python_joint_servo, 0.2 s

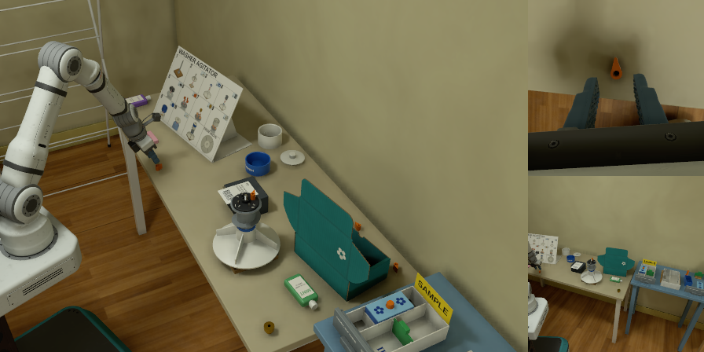R joints -16 35 115 -37 13 58, 600 118 64, 35 -5 -93, -14 -99 0, 34. Torso joints 417. Base. Camera -398 -1410 1409, 56 54 -62, 70 -71 1
arm.servo_j([-0.272, 0.611, 2.005, -0.640, 0.235, 1.015])
arm.gripper.move(0.034)
torso.move(0.417)
base.move(0.000, 0.000, 0.000)

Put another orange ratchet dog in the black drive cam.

arm.servo_j([-0.264, 0.685, 1.960, -0.733, 0.219, 1.126])
